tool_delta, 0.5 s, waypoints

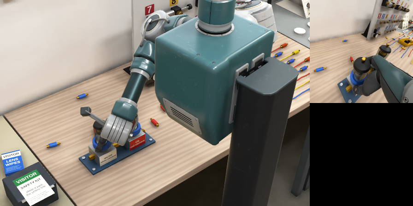R -157 1058 1110, -42 90 15, 35 0 94, 59, tips 15 10 124, 24 84 126, 6 83 126, -10 40 66, -21 39 60. Base. Camera 1136, 0 63 78, 100 -1 0

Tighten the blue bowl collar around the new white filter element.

R503497501471501559478t502534493i498480497m500481495r500500497l500500497 B500500500
